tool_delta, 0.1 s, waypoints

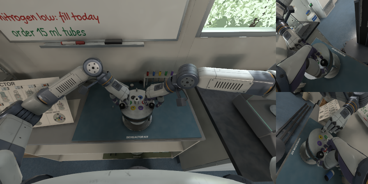R 71 449 293, -1 100 0, -98 -1 19, 22, tips 15 21 124, 15 73 126, 6 44 74, -10 40 65, -21 39 59. L -81 447 291, 0 100 0, -93 0 36, 22, tips 15 -21 124, 15 -72 125, 6 -44 74, -10 -40 66, -21 -39 60. Base. Head 0 50. Camera 1436, 0 77 64, 100 0 0

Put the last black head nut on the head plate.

R486483451500500500501t500500500i500499500m500500500r500500501l500500500 L490503442500500500528t500524500i500477500m500500498r500500500l501500499 B500500500 E497500
